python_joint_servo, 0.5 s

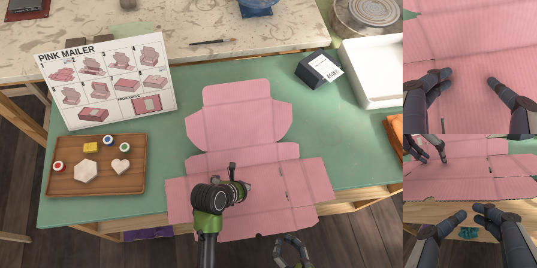R joints -21 -40 123 64 -31 37, 381 -79 848, 89 13 -44, 14 -99 0, 10, tips 0 -14 145, 12 13 146, -12 13 147. L joints -10 9 106 38 -89 85, 585 66 883, 48 -5 -87, -21 -98 -6, 60, tips 0 38 146, 12 -38 147, -12 -39 147. Torso joints 597. Base. Camera 318 165 1828, 44 -3 -90, -12 -99 -3
right.servo_j([-0.375, -0.696, 2.138, 1.112, -0.545, 0.638])
right.gripper.move(0.010)
right.move_thumb(0.000, -0.014, 0.145)
right.move_index(0.012, 0.013, 0.146)
right.move_middle(-0.012, 0.013, 0.147)
left.servo_j([-0.178, 0.152, 1.845, 0.658, -1.548, 1.478])
left.gripper.move(0.060)
left.move_thumb(0.000, 0.038, 0.146)
left.move_index(0.012, -0.038, 0.147)
left.move_middle(-0.012, -0.039, 0.147)
torso.move(0.597)
base.move(0.000, 0.000, 0.000)

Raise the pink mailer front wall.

right.servo_j([-0.346, -0.613, 2.242, 0.819, -0.708, 1.030])
right.gripper.move(0.011)
right.move_thumb(0.000, -0.015, 0.145)
right.move_index(0.012, 0.014, 0.146)
right.move_middle(-0.012, 0.014, 0.147)
left.servo_j([-0.185, 0.144, 1.814, 0.640, -1.532, 1.481])
left.gripper.move(0.061)
left.move_thumb(0.000, 0.041, 0.147)
left.move_middle(-0.012, -0.035, 0.148)
torso.move(0.596)
